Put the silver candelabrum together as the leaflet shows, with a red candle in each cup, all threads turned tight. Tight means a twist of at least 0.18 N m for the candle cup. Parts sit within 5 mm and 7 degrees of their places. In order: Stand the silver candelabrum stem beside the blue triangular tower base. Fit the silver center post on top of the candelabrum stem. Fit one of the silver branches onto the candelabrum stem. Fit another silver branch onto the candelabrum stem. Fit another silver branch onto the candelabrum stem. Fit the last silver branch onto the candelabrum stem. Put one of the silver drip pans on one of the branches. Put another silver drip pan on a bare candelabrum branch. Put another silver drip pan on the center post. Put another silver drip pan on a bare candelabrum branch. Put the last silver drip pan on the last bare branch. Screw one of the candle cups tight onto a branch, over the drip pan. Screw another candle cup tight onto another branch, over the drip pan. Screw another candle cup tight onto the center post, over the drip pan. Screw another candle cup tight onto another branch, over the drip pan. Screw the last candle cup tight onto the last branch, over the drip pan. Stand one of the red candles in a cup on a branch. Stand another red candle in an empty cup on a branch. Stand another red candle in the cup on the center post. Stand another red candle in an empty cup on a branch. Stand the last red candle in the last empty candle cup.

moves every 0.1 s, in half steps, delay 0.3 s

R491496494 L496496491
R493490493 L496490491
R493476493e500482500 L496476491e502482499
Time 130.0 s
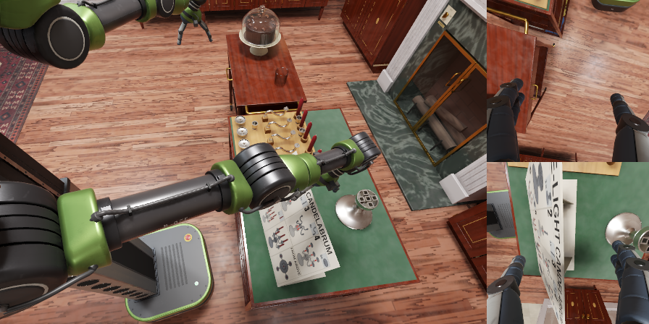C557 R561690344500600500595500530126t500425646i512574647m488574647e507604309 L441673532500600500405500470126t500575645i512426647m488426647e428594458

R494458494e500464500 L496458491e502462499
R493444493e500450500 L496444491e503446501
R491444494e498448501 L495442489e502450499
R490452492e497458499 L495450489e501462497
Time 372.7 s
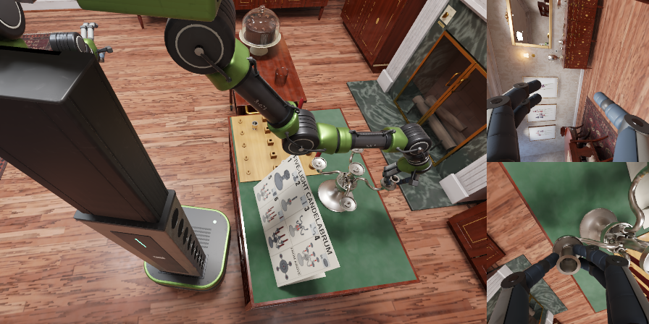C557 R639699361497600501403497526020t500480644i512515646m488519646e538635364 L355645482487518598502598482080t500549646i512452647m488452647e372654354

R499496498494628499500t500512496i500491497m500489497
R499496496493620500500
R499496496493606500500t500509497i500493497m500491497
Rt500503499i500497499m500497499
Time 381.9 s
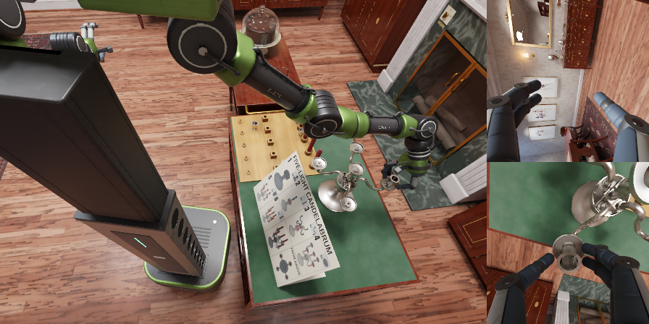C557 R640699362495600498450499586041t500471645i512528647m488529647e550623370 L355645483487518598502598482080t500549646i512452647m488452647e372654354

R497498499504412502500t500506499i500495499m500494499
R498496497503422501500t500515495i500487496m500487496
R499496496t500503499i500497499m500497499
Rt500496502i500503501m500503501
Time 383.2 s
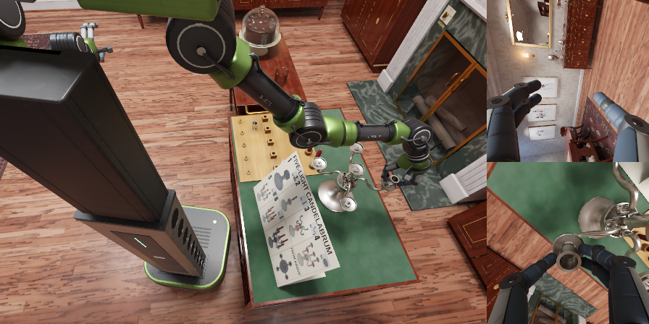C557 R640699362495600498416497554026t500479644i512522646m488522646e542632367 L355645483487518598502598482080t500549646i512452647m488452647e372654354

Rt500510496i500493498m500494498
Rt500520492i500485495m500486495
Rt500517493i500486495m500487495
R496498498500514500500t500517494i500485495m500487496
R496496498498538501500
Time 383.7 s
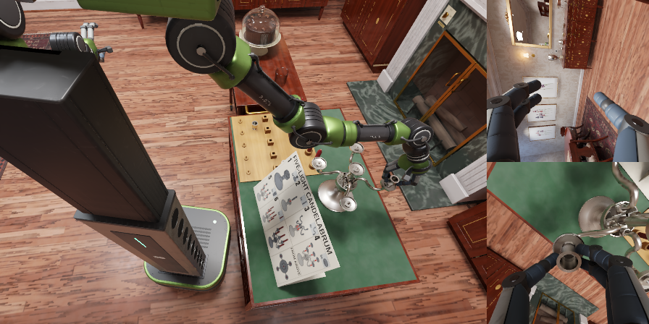C557 R640699362496600499417497556021t500481644i512520646m488518646e542632367 L355645483487518597502598482080t500549646i512452647m488452647e372654354

R496496498497560499500t500518493i500484494m500487495
R497498499497574499500t500520491i500481493m500485494
R496498498496566498500t500523490i500479492m500484494
R496498498497544499500t500524489m500484494
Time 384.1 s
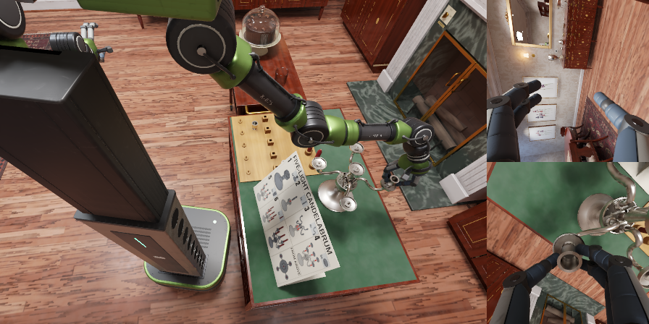C557 R640699362495600499427497568020t500482644i512520646m488517645e544629367 L355645483487518598502598482080t500549646i512452647m488452647e372654354

hold
hold
hold
hold
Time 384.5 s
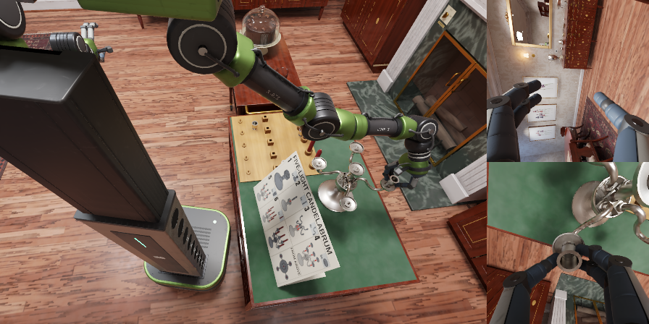C557 R640699361495600499449498586018t500482644i512519646m488515645e549624369 L355645483487518598502598482080t500549646i512452647m488452647e372654354

Rt500518492i500484494m500488495
Rt500506498i500494499m500496499
Rt500499500i500501500m500501500
Rt500498500i500502500m500502500
Rt500498500i500503500m500503500
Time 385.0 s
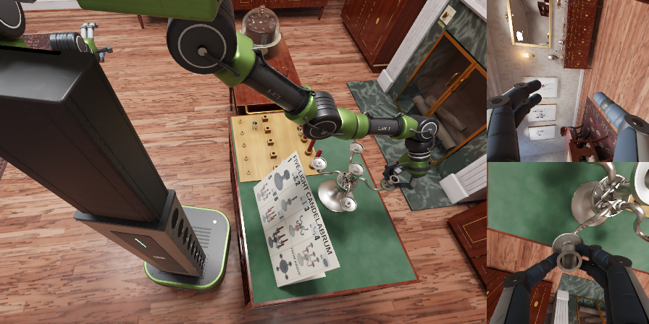C557 R640699361495600499449498586019t500482644i512520646m488516645e549624369 L355645483487518598502598482080t500549646i512452647m488452647e372654354

Rt500497500i500504500m500504500
Rt500492500i500507500m500510501
Rt500491501
Rt500494501
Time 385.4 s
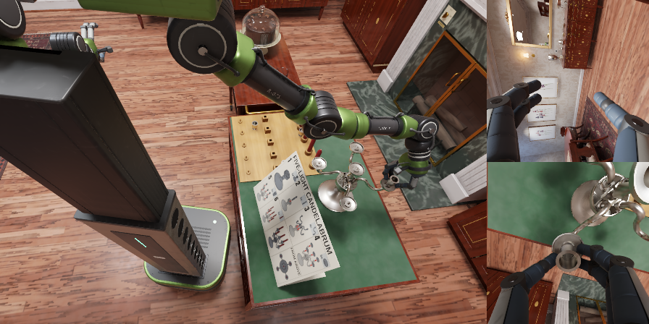C557 R640699362495600499450498587027t500478645i512523647m488519645e549624369 L355645483487518597502598482080t500549646i512452647m488452647e372654354

Rt500498500
hold
Rm500501500
hold
hold
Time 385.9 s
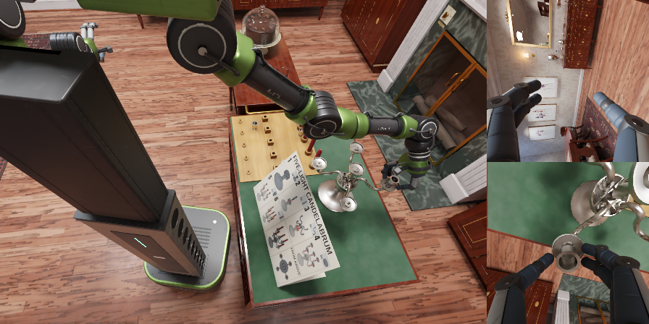C557 R639699362495600499450498587041t500470645i512529647m488528646e549624369 L355645483487518598502598482080t500549646i512452647m488452647e372654354

R497474499
R495452503
R479440523
R462444547
R439468574
R421494594502500499500
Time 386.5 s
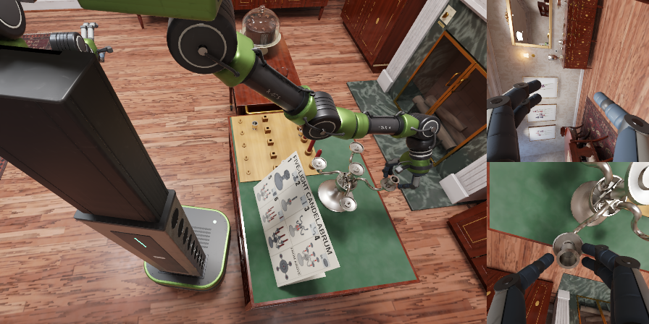C557 R639695362495600499450499587041t500470645i512529647m488528646e547626369 L355645483487518598502598482080t500549646i512452647m488452647e372654354

R406512601
R395516599
R387512590500500500500
R380508583
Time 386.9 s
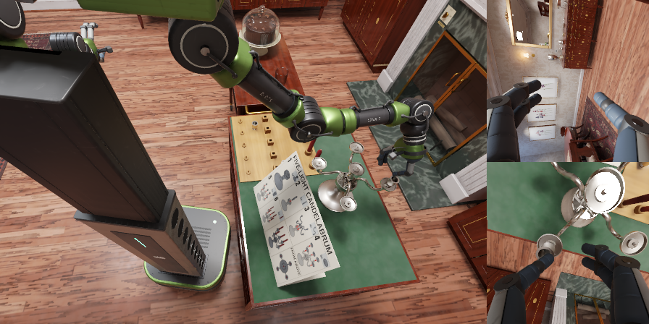C557 R630690374496600499450499587041t500470645i512529647m488528646e536635374 L355645483487518597502598482080t500549646i512452647m488452647e372654354

R374504574502500499500
R371504569
R367508564502500499500
R367516560
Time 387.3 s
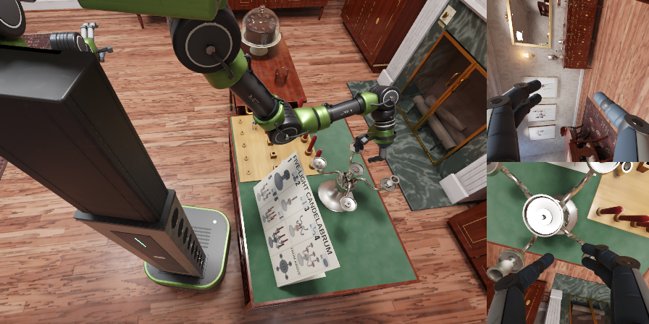C557 R611693390497600499450499587041t500470645i512529647m488528646e521645378 L355645483487518597502598482080t500549646i512452647m488452647e372654353

R369532552
R370548543500502500500
R376566534
R384580524502500499500
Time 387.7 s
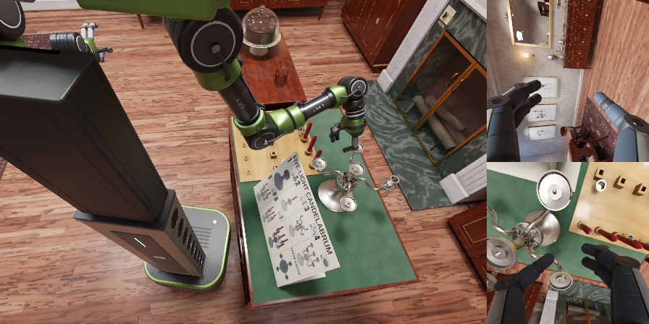C557 R590695401498600500450499587041t500470645i512529647m488528646e504652376 L355645483487518597502598482080t500549646i512452647m488452647e372654353

R395596515502500499500
R403606507
R412610501
R418610499
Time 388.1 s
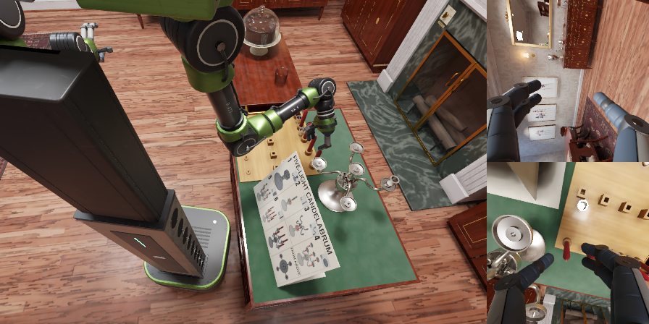C557 R570706407499600500451500587041t500470645i512529647m488528646e490655371 L355645483487518597502598482080t500549646i512452647m488452647e372654353

R432602499502500499500
R447590499
R467574498
R483558497
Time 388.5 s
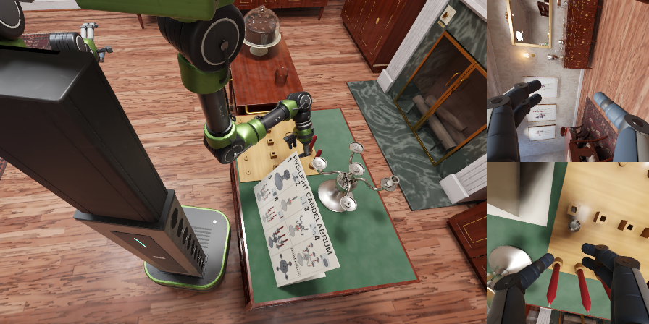C557 R556724407500600500451500587041t500470645i512529647m488528646e482656366 L355646483487518597502598482080t500549646i512452647m488452647e372654354

R493536497
R497518499
hold
hold
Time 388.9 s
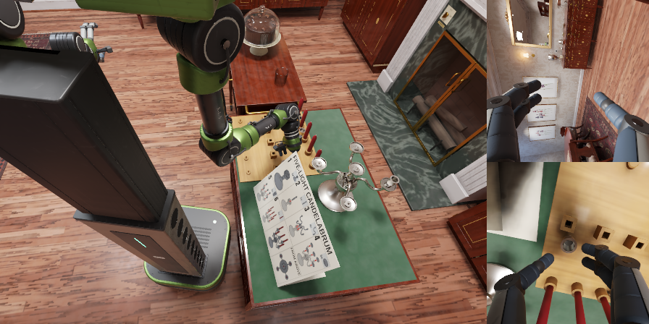C557 R550736407500600500451500587041t500470645i512529647m488528646e482656366 L355645483487518597502598482080t500549646i512452647m488452647e372654354

hold
hold
hold
R501498497
R501500497
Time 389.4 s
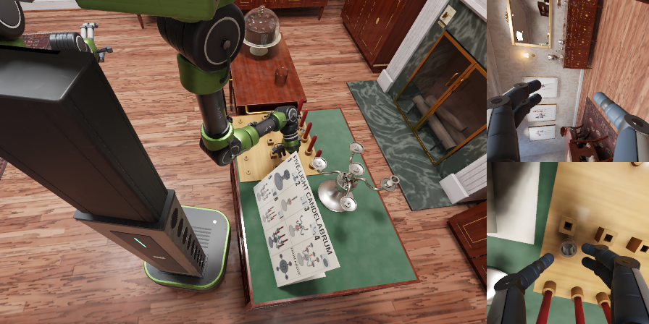C557 R550738407500600500451500587041t500470645i512529647m488528646e482656366 L355645483487518597502598482080t500549646i512452647m488452647e372654354

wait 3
R501510497
R501524497
R501540497
R499546498
R499542498
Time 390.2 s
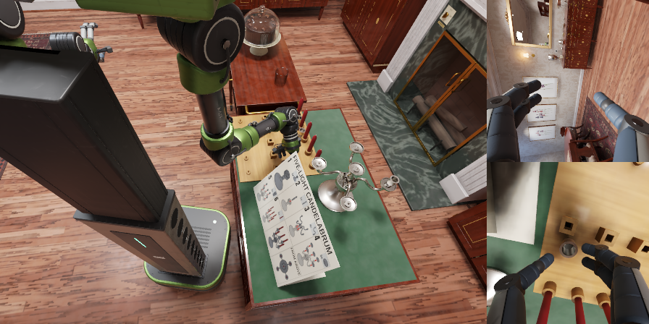C557 R550739407500600500451500587041t500470645i512529647m488528646e482656366 L355645483487518597502598482080t500549646i512452647m488452647e372654354

R498532497t500503500i500496500m500496500
R499520498i500495500
R499512498t500504500i500495500m500496500
R499506498t500504500i500495500m500496500
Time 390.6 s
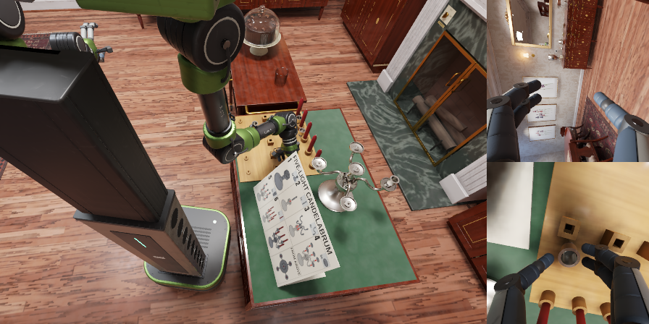C557 R550747407500600500451500587040t500471645i512528647m488527646e484656368 L355646483487518597502598482080t500549646i512452647m488452647e372654354

Ri500495500m500496500
Rt500503500i500495500m500496500
Rt500503500i500495500m500496500
Rt500504501i500499500m500496500
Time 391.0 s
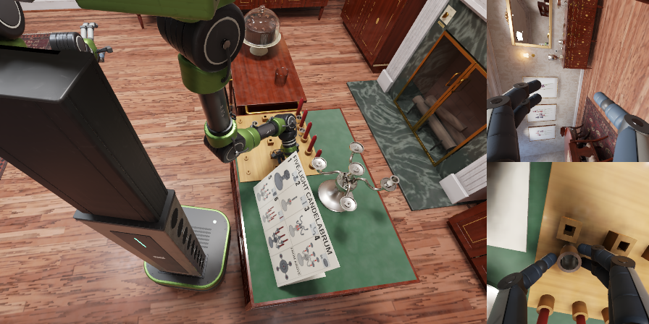C557 R550748407500600500451500587030t500476645i512522646m488522646e485656369 L355645483487518597502598482080t500549646i512452647m488452647e372654354

Ri500501500m500496500
Rt500499500i500499500m500501500
Rt500504498i500494498m500496499
Rt500509496i500490497m500492497
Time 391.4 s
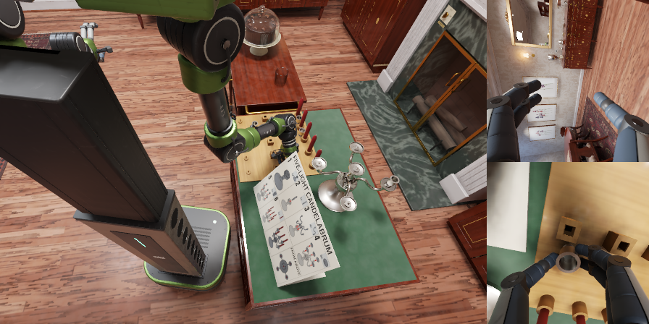C557 R550748407500600500451500587024t500478646i512520647m488519647e485656369 L355646483487518597502598482080t500549646i512452647m488452647e372654354

Ri500492498m500493498
Rt500509497i500492498m500493498
hold
R501488497
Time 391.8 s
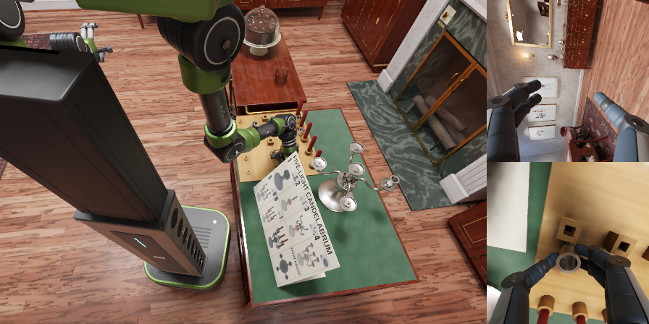C557 R550748407500600500451500587022t500480644i512518646m488518646e485656369 L355646483487518597502598482080t500549646i512452647m488452647e372654354

R502470499
R511444498500494500500
R524418501500482500500
R540398499500470500500i500491497m500492497
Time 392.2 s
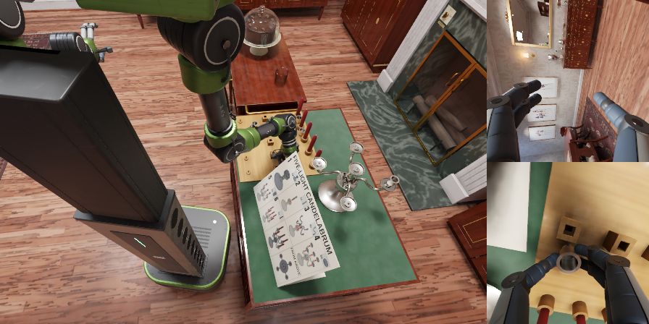C557 R550747407500600500451500587022t500480644i512518647m488518646e484656368 L355645483487518597502598482080t500549646i512452647m488452647e372654354

R558386500498460501500t500510497i500490497m500491497
R572382500498452501500t500512496i500489496m500490496
R587384500498448501500t500513496
R597392501500446500500
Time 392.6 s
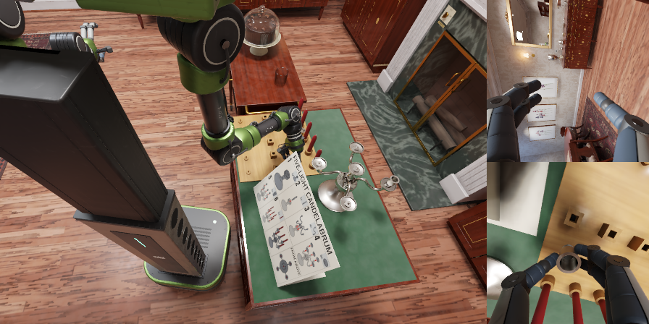C557 R556732407499600500439500579021t500480644i512518647m488518646e482656366 L355645483487518598502598482080t500549646i512452647m488452647e372654353

R605400499500444500500
R614408501500444500500
R620414499498444501500
R623420500498446501500
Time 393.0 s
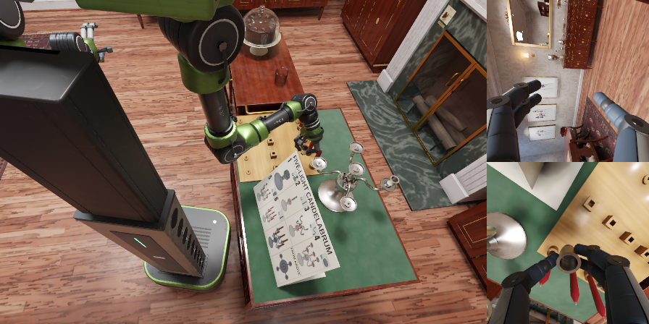C557 R571714408498600500418499557021t500480644i512518646m488517646e487656369 L355645483487518598502598482080t500549646i512452647m488452647e372654353

R627426499499446498500
R627430499499446498500
R624436499499448498500
R616442497499452498500
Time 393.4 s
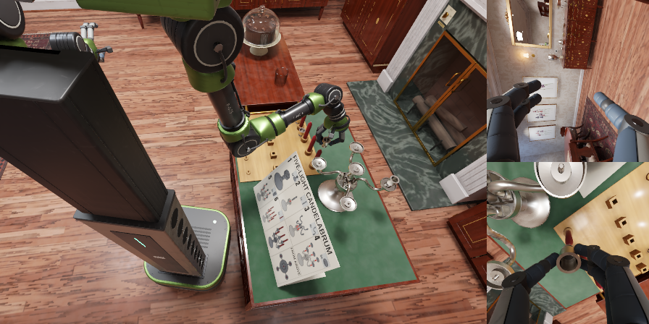C557 R592701409498600499404498529021t500480644i512518646m488517646e500653374 L355645483487518598502598482080t500549646i512452647m488452647e372654353

R604454493499456498500
R582474489502464499500
R555498485502476499500
R529510486
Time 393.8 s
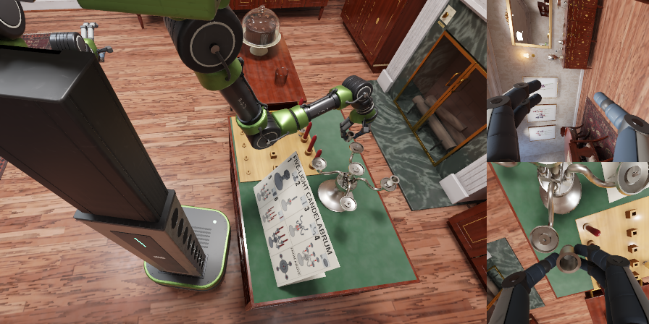C557 R612692409498600497400498501021t500480644i512518646m488517646e516647378 L355645483487518598502598482080t500549646i512452647m488452647e372654353

R511510491
hold
hold
hold
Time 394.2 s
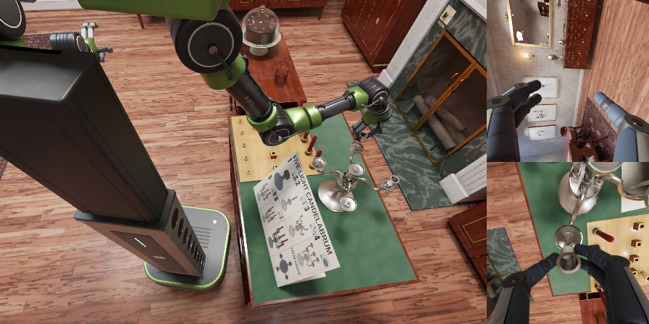C557 R619692407498600497400498490021t500480644i512518646m488517646e521644378 L355645483487518598502598482080t500549646i512452647m488452647e372654353

hold
hold
hold
R496496498
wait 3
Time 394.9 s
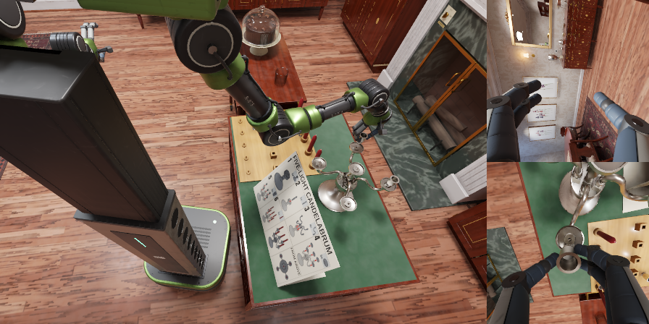C557 R619693407499600498400498490021t500480644i512518646m488517646e521645378 L355645483487518598502598482080t500549646i512452647m488452647e372654353

R496502491498494501500
R496508486496490501500
R496512483496490501500
R494512484497492502500
R495512489498494501500
R496512493
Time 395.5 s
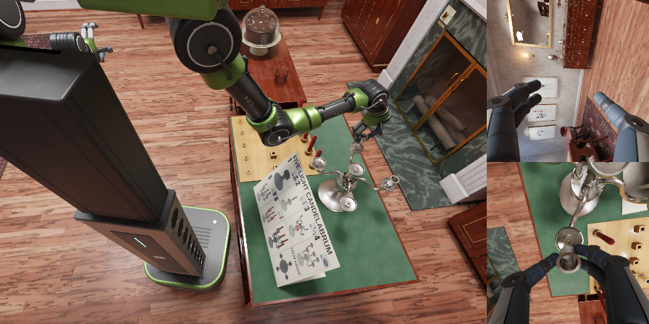C557 R619694406498600496401498487021t500480644i512518646m488517646e521645377 L355645483487518597502598482080t500549646i512452647m488452647e372654353

R498512497
R499512498
R499512498
R499510498
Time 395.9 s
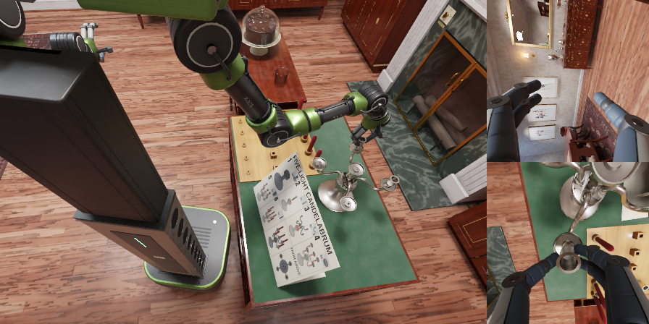C557 R618696404498600495401497484021t500480644i512518646m488517646e520645377 L355645483487518598502598482080t500549646i512452647m488452647e372654353

hold
hold
hold
R498498497501540497500t500519492i500483493m500485494
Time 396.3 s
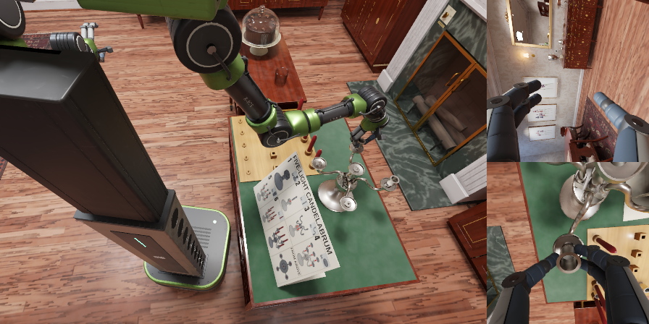C557 R619698404498600495401497484021t500480644i512518646m488518646e521645377 L355645483487518597502598482080t500549646i512452647m488452647e372654354

R497498495504582495500t500523489i500480491m500481492
R497498495503612493500t500524488i500479491m500481492
R499496496500622493500t500524489
R499496496498626494500m500480492
